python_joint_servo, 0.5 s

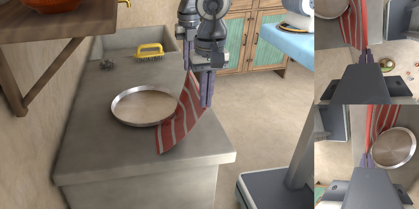R joints -6 27 117 0 36 -83, 658 -148 166, 0 0 -100, 100 -3 0, 2. L joints -17 29 112 1 38 -75, 663 68 165, 0 -1 -100, -100 2 0, 2. Torso joints 745. Camera 828 560 511, -7 -82 -56, -99 12 -6
right.servo_j([-0.098, 0.466, 2.043, 0.002, 0.634, -1.448])
right.gripper.move(0.002)
left.servo_j([-0.292, 0.511, 1.960, 0.012, 0.670, -1.308])
left.gripper.move(0.002)
torso.move(0.745)

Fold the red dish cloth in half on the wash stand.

right.servo_j([-0.104, 0.316, 2.033, 0.001, 0.798, -1.441])
right.gripper.move(0.003)
left.servo_j([-0.298, 0.369, 1.950, 0.010, 0.826, -1.299])
left.gripper.move(0.003)
